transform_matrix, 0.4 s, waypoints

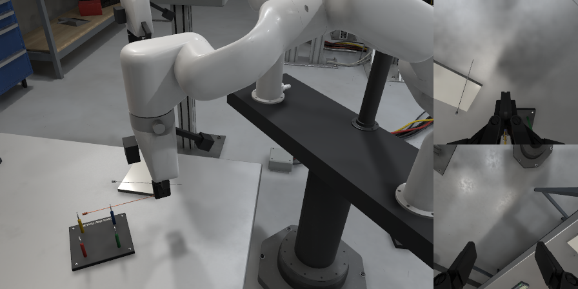R 547 -309 178, 0 0 -100, 0 100 0, 89. L 684 142 75, 0 0 -100, 15 99 0, 0. Camera 857 659 553, -41 -71 -58, -87 50 0
right matrix: -1.000 0.002 0.001 0.547 0.002 1.000 0.000 -0.309 -0.001 0.000 -1.000 0.178; gripper: 0.089
left matrix: -0.988 0.152 -0.005 0.684 0.152 0.988 0.004 0.142 0.005 0.003 -1.000 0.075; gripper: 0.000

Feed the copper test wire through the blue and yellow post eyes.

right matrix: -1.000 0.002 0.001 0.546 0.002 1.000 0.000 -0.309 -0.001 0.000 -1.000 0.178
left matrix: -0.988 0.152 -0.004 0.695 0.152 0.988 0.004 0.140 0.004 0.003 -1.000 0.075
